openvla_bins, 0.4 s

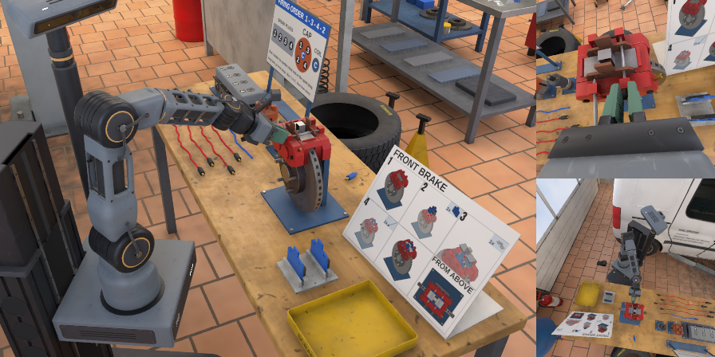R 33 -118 1435, 76 26 60, 40 54 -74, 11. Base. Camera 1034, -1 -81 -58

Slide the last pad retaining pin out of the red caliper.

100 136 117 128 128 128 0 128 128 128
